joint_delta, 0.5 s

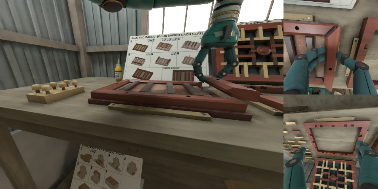R joints 125 117 -59 134 107 -102 -42, 370 -371 202, 29 -17 -94, 2 98 -17, 126, tips 0 -75 146, 12 74 147, -12 74 147. L joints 125 17 -70 60 -89 97 -19, 536 -117 59, 1 1 -100, 2 -100 -1, 26, tips 0 22 145, 12 -21 146, -12 -21 147. Torso joints 350. Base. Head 14 17. Camera 181 23 96, 93 23 -30, 25 -97 0

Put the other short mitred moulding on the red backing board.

Ri500500500m500500500 L486502496496504501491485t500479491i500518494m500517494 B500500500
